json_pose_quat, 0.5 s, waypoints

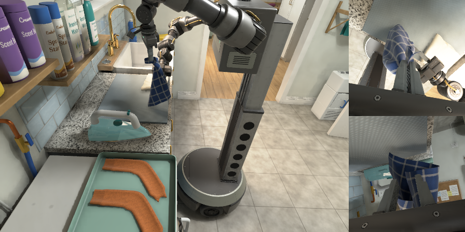R 422 11 120, 7 88 -47, -100 7 0, 32. L 454 90 305, -4 -17 -98, 40 -91 15, 3. Base. Camera 300 1041 681, 2 -80 -61, -100 -6 5
{"right": {"position": [0.422, 0.011, 0.120], "rotation": [0.380, -0.583, 0.627, 0.350], "gripper": 0.032}, "left": {"position": [0.454, 0.090, 0.305], "rotation": [0.082, 0.976, 0.200, -0.036], "gripper": 0.003}, "base": [0.000, 0.000, 0.000]}

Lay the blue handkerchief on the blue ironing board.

{"right": {"position": [0.422, 0.053, 0.099], "rotation": [0.363, -0.611, 0.602, 0.364]}, "left": {"position": [0.455, 0.091, 0.305], "rotation": [0.082, 0.975, 0.201, -0.040], "gripper": 0.002}}
